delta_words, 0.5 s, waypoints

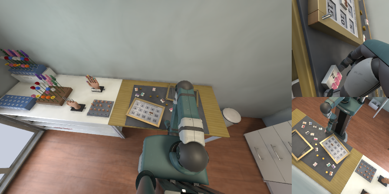R 228 943 303, 39 91 15, -37 0 93, 28, tips 15 16 125, 15 74 126, 6 43 74. Base. Camera 967, 0 83 56, 100 0 0

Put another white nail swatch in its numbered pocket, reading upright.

R left 1 tipaway 4 ccw 8 tipright 8 close 17t501508499i501489498m500500497 B500500500
